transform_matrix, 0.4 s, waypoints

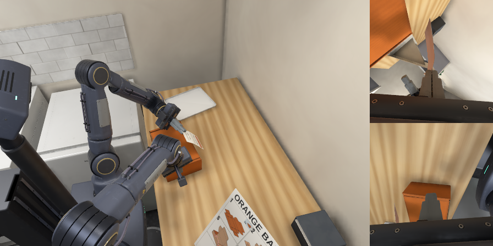R 348 76 167, 14 27 -95, -94 -26 -21, 0. L 390 248 188, 50 -85 -14, 64 26 72, 0. Base. Camera 323 -433 933, 8 69 -72, 98 -18 -6
right matrix: 0.307 -0.941 0.143 0.348 -0.928 -0.262 0.265 0.076 -0.212 -0.214 -0.953 0.167; gripper: 0.000
left matrix: 0.580 0.643 0.500 0.390 0.453 0.256 -0.854 0.248 -0.677 0.722 -0.143 0.188; gripper: 0.000
base: 0.000 0.000 0.000

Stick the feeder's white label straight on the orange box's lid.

right matrix: 0.273 -0.947 0.167 0.394 -0.894 -0.185 0.409 0.143 -0.357 -0.261 -0.897 0.147
left matrix: 0.552 0.655 0.517 0.340 0.452 0.286 -0.845 0.281 -0.701 0.700 -0.138 0.172
